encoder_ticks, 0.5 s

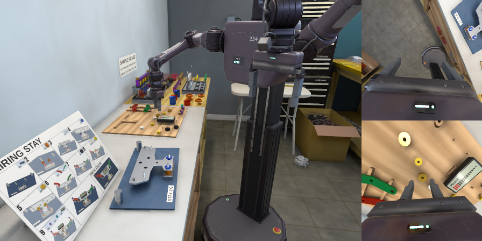R joints 92 116 -117 100 -64 -5 -96, 206 -578 929, 0 0 -100, 19 98 0, 42. L joints -25 138 34 104 -76 41 134, 460 302 1248, 0 0 -100, 0 -100 0, 110. Torso joints 850. Base. Camera 1055 595 1441, -61 -69 -39, -74 67 -2
3089,3364,711,3190,1319,1991,960,42,1763,3618,2430,3231,1180,2509,3570,110,850,0,0,2048

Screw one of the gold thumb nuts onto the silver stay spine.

3088,3361,711,3195,1319,1990,962,42,1763,3618,2430,3231,1180,2509,3570,110,850,0,0,2048
